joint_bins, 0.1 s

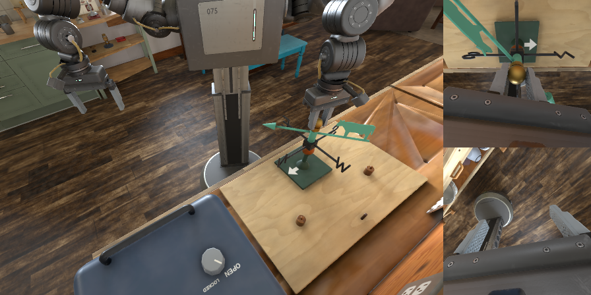R joints -20 129 20 128 -62 25 148, 379 -429 303, 0 0 -100, 0 -100 0, 110. L joints 124 28 -128 120 -58 16 -168, 463 225 233, 0 0 -100, 26 -97 0, 31. Torso joints 841. Camera 936 -57 679, -67 -2 -74, 5 100 -7

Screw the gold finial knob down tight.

128 128 128 128 128 128 128 255 128 128 128 128 128 128 128 106 128
